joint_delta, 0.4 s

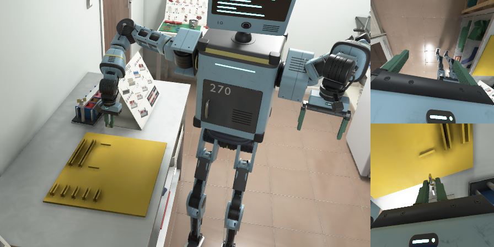R joints 71 109 -102 118 -101 54 6, 174 -559 94, 0 -1 -100, 9 -100 0, 17. L joints -27 144 38 74 134 -93 18, 478 354 506, 0 0 -100, 0 -100 0, 110. Torso joints 518. Base. Camera 1564 244 1130, -81 -24 -54, -33 94 7

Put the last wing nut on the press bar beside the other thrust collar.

R529547566381629584297483 B500500500
